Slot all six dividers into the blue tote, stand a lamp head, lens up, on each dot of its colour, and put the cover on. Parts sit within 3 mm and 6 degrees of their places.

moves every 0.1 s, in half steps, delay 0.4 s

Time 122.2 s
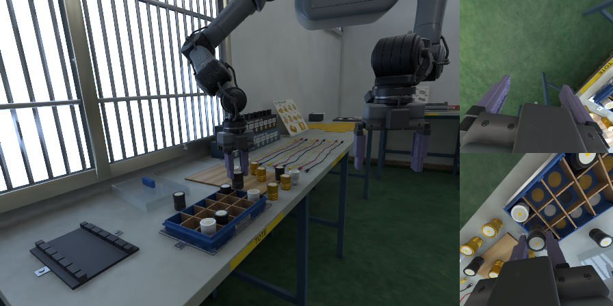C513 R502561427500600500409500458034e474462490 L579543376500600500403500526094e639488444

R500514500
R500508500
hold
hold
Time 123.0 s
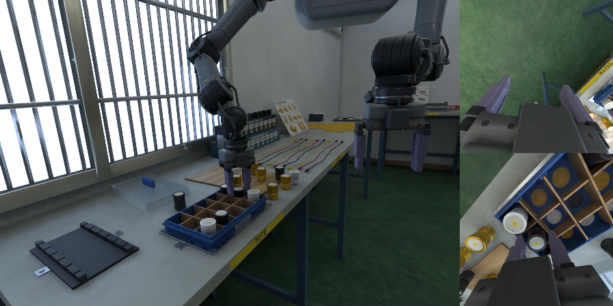C513 R502572427500600499409500458044e478466489 L579543376500600500403500526094e639488444

R496470500500500500510
R470462500
R439464499
R415478498
R403494496
R402500497
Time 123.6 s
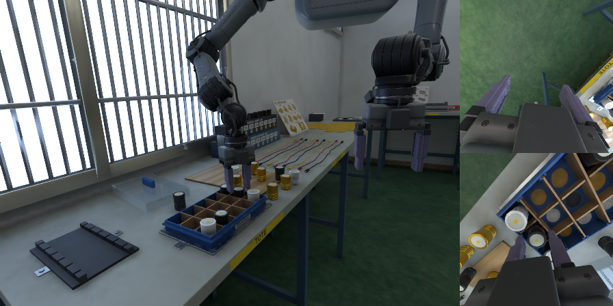C513 R502569427500600499409500458044e477465489 L579543376500600500403500526094e639488444

R402500497
R403500496
R410500498
R435500499
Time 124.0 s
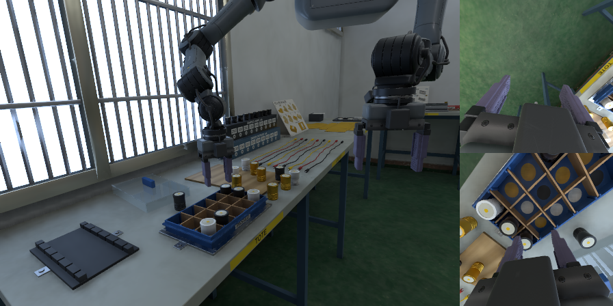C513 R485564426500600499409500458054e471459491 L579543376500600500403500526094e639488444

R459500500
R482500499
hold
hold
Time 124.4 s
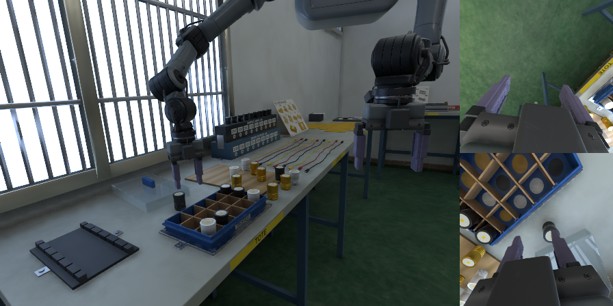C513 R463564425500600499409500458054e469455488 L579543376500600500403500526094e639488444

hold
hold
R498512501
R498524501503500501500
R500534500
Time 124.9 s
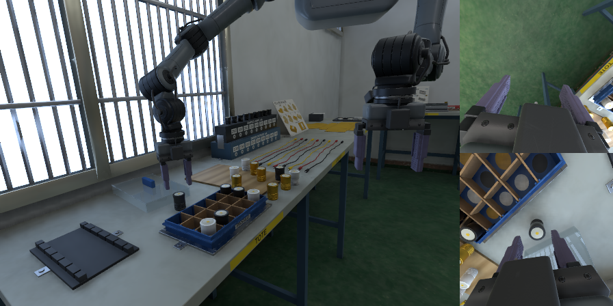C513 R458564425500600499409500458054e469455487 L579543376500600500403500526094e639488444

R498538501500500500460
R498530501500500500460
R500516500500500500460
R499506498
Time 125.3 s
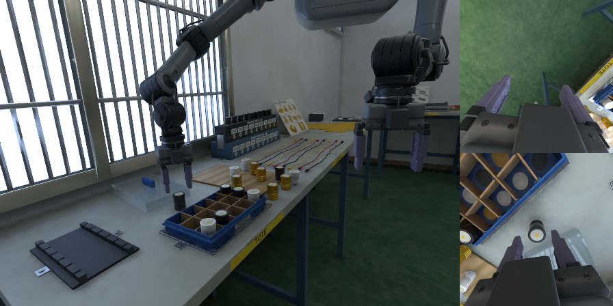C513 R458568425500600501409500458054e470456486 L579543376500600500403500526094e639488444

hold
R501500502500500500461
hold
hold
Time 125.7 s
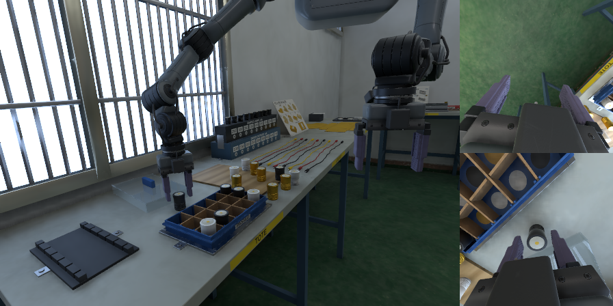C513 R458573425500600500409500458046e473459483 L579543376500600500403500526094e639488444

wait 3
R500486500
R500470500
R497446499
R501428493
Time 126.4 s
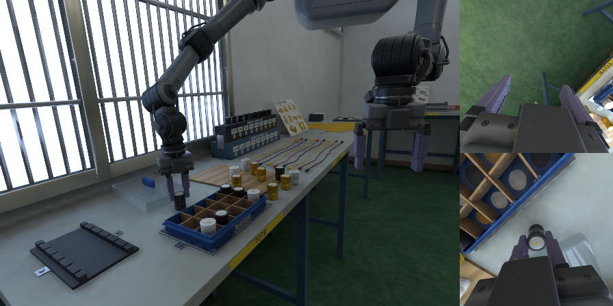C513 R458573426500600500409500458034e473459483 L579543376500600500403500526094e639488444

R505436465
R511456437
R518480417
R519500410
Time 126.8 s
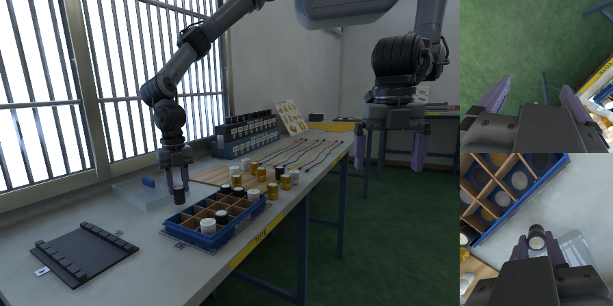C513 R458567425500600500409500458034e470456486 L579543376500600500403500526094e639488444

R517506411
R516506418
R510504440
R507502465
